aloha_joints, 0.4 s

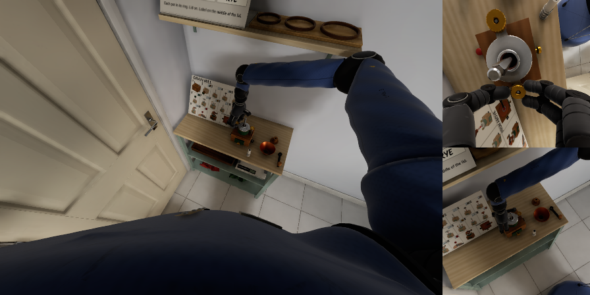R joints 83 17 -108 81 -68 -4 11, 809 -10 136, 0 1 -100, -80 59 1, 21, tips 0 -22 158, 15 22 159, -15 21 160. Torso joints 930. Base. Camera 127 5 930, 51 7 -86, 13 -99 0
[1.442, 0.289, -1.889, 1.406, -1.191, -0.062, 0.189, 0.14, 0.000, -0.022, 0.158, 0.015, 0.022, 0.159, -0.015, 0.021, 0.160, 0.930, 0.000, 0.000, 0.000]

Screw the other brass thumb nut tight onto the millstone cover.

[1.479, 0.287, -1.889, 1.457, -1.231, -0.077, 0.193, 0.17, 0.000, -0.025, 0.158, 0.015, 0.024, 0.158, -0.015, 0.024, 0.160, 0.930, 0.000, 0.000, 0.000]
